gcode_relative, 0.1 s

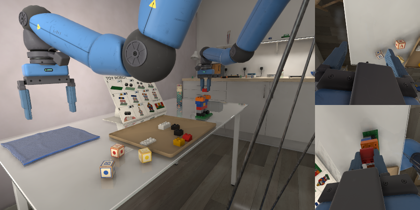R 550 -503 166, -1 1 -100, -99 -13 1, 30. L 509 372 183, 0 0 -100, 0 -100 0, 94. Base. Camera -17 484 276, 70 -69 -19, -70 -71 -3

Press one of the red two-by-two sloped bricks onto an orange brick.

T1 G91 G1 X0.0 Y0.0 Z0.0 A0.0 B0.0 C0.0 S1.3
